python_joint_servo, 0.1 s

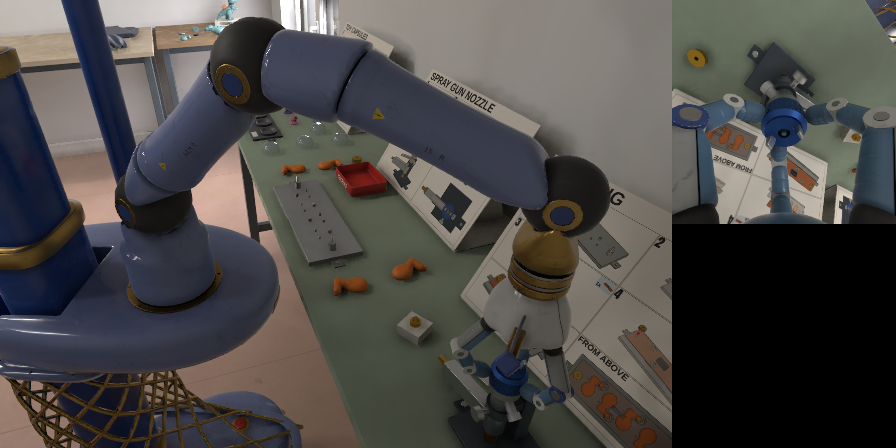R joints 31 40 12 72 -8 69 -141, 567 -226 138, -1 0 -100, -54 84 0, 39, tips 0 -28 133, 23 18 133, -24 7 134. Torso joints 477. Base. Camera 391 -610 605, -6 83 -55, 100 7 -1
arm.servo_j([0.543, 0.696, 0.209, 1.259, -0.143, 1.206, -2.468])
arm.gripper.move(0.039)
arm.move_thumb(0.000, -0.028, 0.133)
arm.move_index(0.023, 0.018, 0.133)
arm.move_middle(-0.024, 0.007, 0.134)
torso.move(0.477)
base.move(0.000, 0.000, 0.000)

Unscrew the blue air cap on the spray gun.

arm.servo_j([0.513, 0.690, 0.154, 1.263, -0.104, 1.202, -2.235])
arm.gripper.move(0.043)
arm.move_thumb(0.000, -0.030, 0.132)
arm.move_index(0.027, 0.019, 0.133)
arm.move_middle(-0.025, 0.009, 0.133)
